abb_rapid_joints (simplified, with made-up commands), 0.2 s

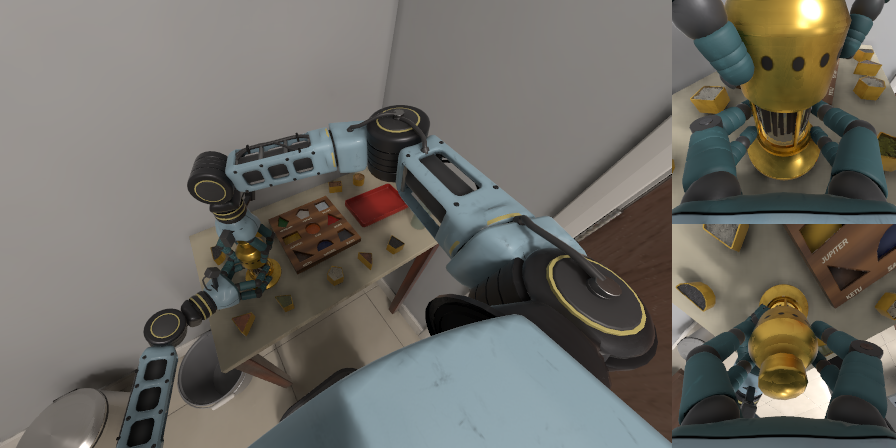R joints 93 19 -100 88 93 -81 -162, 478 -31 125, 0 0 -100, -65 -76 0, 56, tips 19 -37 131, 19 36 131, -19 36 131, -19 -37 131. L joints 4 13 -22 96 78 -50 20, 477 -24 48, 34 -90 -27, -94 -35 0, 44, tips 18 30 130, 19 -30 131, -19 -38 131, -19 38 131. Torso joints 692. Base. Head -33 50. Camera 119 -41 587, 53 -35 -77, -54 -84 0
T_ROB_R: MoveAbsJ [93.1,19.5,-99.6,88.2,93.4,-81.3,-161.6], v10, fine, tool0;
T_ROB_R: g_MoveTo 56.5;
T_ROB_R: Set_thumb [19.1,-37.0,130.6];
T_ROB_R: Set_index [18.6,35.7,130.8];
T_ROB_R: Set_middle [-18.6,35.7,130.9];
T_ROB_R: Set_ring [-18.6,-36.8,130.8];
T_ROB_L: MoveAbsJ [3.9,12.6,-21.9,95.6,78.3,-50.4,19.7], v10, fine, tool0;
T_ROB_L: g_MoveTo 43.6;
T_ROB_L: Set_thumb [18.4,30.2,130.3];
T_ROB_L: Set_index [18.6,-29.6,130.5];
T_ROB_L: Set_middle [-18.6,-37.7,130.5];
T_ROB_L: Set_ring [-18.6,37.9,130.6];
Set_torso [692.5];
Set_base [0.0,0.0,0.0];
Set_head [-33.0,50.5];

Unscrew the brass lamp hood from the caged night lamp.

T_ROB_R: MoveAbsJ [93.1,19.4,-99.8,88.3,93.1,-81.2,-156.3], v10, fine, tool0;
T_ROB_R: g_MoveTo 65.3;
T_ROB_R: Set_thumb [19.1,-41.4,130.6];
T_ROB_R: Set_index [18.6,41.7,130.8];
T_ROB_R: Set_middle [-18.6,41.7,130.9];
T_ROB_R: Set_ring [-18.6,-41.2,130.8];
T_ROB_L: MoveAbsJ [3.8,12.6,-21.8,95.7,78.8,-50.5,19.1], v10, fine, tool0;
T_ROB_L: g_MoveTo 28.9;
T_ROB_L: Set_thumb [18.4,11.0,125.6];
T_ROB_L: Set_index [17.6,5.4,115.5];
T_ROB_L: Set_middle [-19.6,5.3,115.5];
T_ROB_L: Set_ring [-19.6,-6.2,113.6];
Set_base [-0.1,-0.2,0.0];
